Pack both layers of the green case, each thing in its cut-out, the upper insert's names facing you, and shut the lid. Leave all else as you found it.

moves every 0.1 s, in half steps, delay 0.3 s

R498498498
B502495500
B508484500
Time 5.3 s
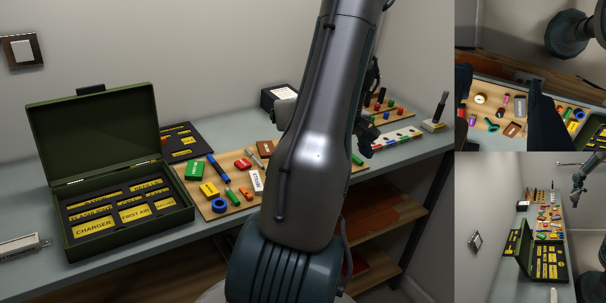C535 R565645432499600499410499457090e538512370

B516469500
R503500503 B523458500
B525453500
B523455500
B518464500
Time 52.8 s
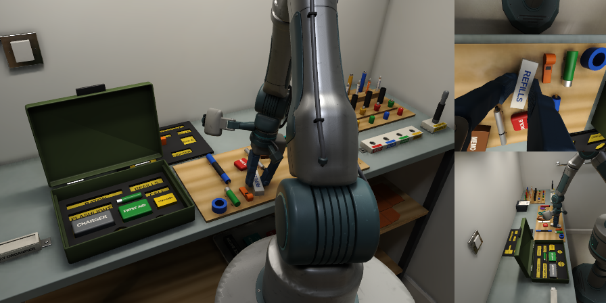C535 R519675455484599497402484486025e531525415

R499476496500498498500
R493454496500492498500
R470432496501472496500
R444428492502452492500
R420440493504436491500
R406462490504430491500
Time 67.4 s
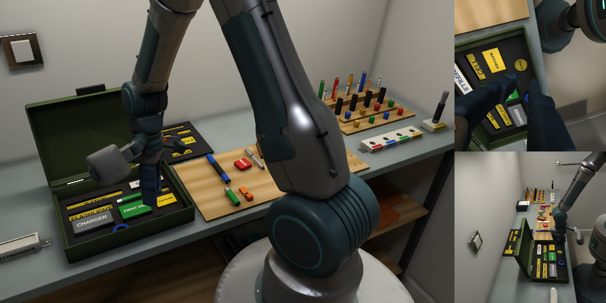C535 R459658416499599484499484401025e496515386

R567500531497422495500
R567498531497422495500
R567498531497420495500
R567498531499420494500
R567498531499420494500
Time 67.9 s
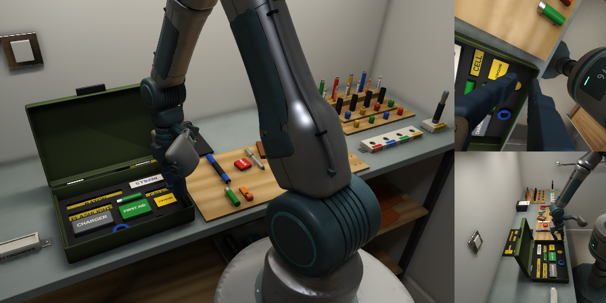C535 R475658424512598484561481423025e500516391

R569500533499422494500
R570502535501422494500
R574506538501422494500
R576510539502424492500
R568520535503432495500
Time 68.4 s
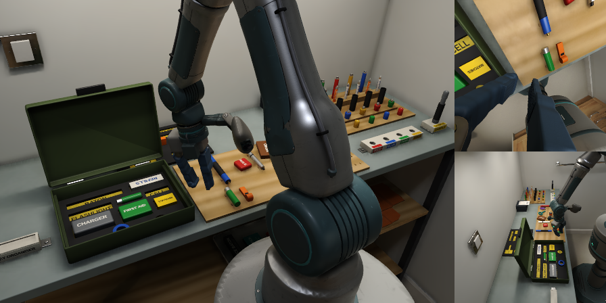C535 R492658432522597494595477480025e505515392

R557530531503442495500
R535536518503460497500
R513536507502476498500
R500524498
hold
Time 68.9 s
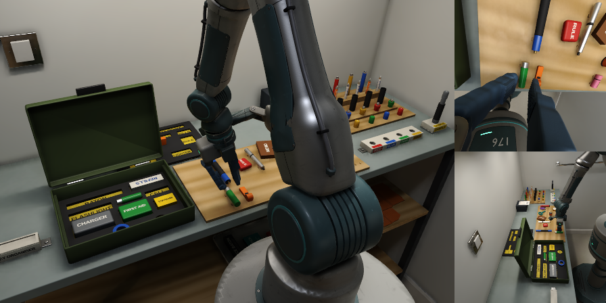C535 R508663441525596509590474536025e510515396

hold
hold
hold
hold
hold
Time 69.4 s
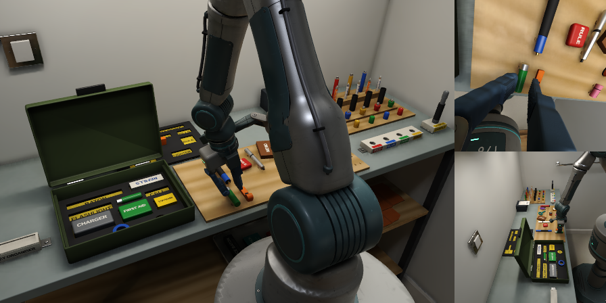C535 R509667442524596511587473541025e509518400

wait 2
R501512496
R501526494
R501532494500500498500
R499528496
R499520496
R499514496
R498506498
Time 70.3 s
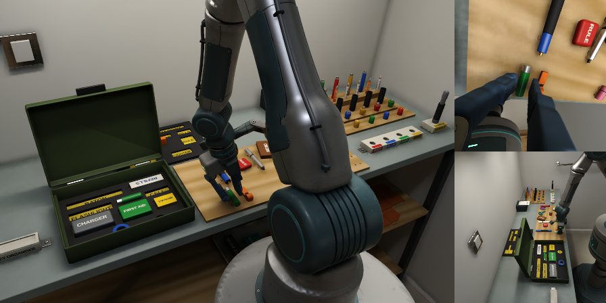C535 R509672441525596511587472541025e508520403

R498502498
R500500498
hold
hold
R500498498500500500486
